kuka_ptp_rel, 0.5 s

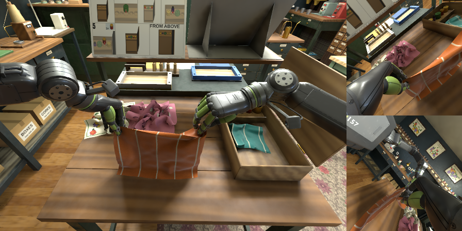R joints 77 52 -69 100 141 -63 -75, 424 -68 223, 4 53 -85, -31 81 49, 0, tips 11 46 124, 21 50 126, 2 53 128, -13 47 122, -28 49 109. L joints 127 51 -123 115 93 -53 53, 459 179 180, -18 -13 -98, -96 22 15, 0, tips 16 -41 125, 22 -54 126, 4 -49 126, -13 -47 122, -28 -49 110. Torso joints 357. Base. Head 0 40. Camera 108 14 539, 76 -1 -65, 0 -100 1

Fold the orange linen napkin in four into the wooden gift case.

R: PTP_REL {A1 -1.66, A2 -6.07, A3 -3.12, A4 -11.08, A5 -5.09, A6 -0.57, A7 -0.47}
L: PTP_REL {A1 -10.72, A2 -4.97, A3 0.87, A4 -7.95, A5 -8.94, A6 4.45, A7 0.74}
